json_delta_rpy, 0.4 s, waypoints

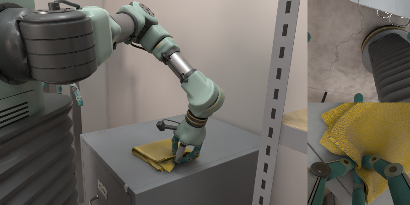R 405 -369 24, 26 29 -92, 95 -24 19, 8, tips 0 -12 148, 10 6 149, -11 6 148. L 475 76 160, 0 0 -100, 0 -100 0, 142, tips 0 82 147, 71 -41 147, -71 -41 147. Camera -316 -441 394, 94 20 -26, 21 -98 1

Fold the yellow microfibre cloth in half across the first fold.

{"right": {"position": {"x": 2.0, "y": 1.7, "z": 11.5}, "rotation": {"roll": -1.2, "pitch": 1.0, "yaw": 0.0}, "grip": 0.00, "thumb": {"thumb_x": 0.0, "thumb_y": 16.6, "thumb_z": -8.5}, "index": {"index_x": -21.4, "index_y": -12.4, "index_z": -14.1}, "middle": {"middle_x": 20.4, "middle_y": -11.1, "middle_z": -13.0}}, "left": {"position": {"x": 0.0, "y": 0.1, "z": -0.6}}}
